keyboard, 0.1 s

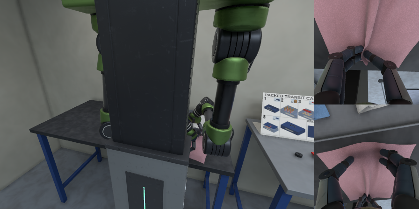R 251 564 858, 1 100 0, 94 -1 -34, 60, tips 0 -39 145, 12 38 147, -12 38 147. L 175 570 675, -1 100 0, 94 1 -34, 0, tips 0 1 144, 12 -15 146, -12 -15 146. Base. Camera 577, 0 38 93, 100 -1 0

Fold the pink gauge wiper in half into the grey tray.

R> f1
